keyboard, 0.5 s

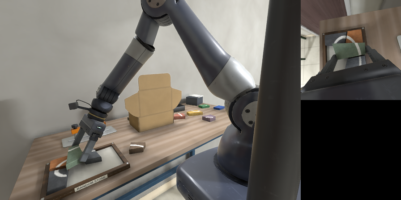R -263 263 433, -45 83 -33, -65 -6 76, 92. Base. Camera 322, -1 21 98, 100 5 0

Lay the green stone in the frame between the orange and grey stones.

> f10 x10
